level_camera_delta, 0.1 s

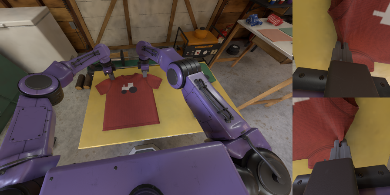R -12 539 539, 0 100 -1, -13 1 99, 4. L -250 538 509, 1 100 0, 13 0 -99, 4. Base. Head -8 58. Camera 573, 0 85 53, 100 0 0

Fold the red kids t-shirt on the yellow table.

R500475499500500500502 L500476500500500500496 B500500500
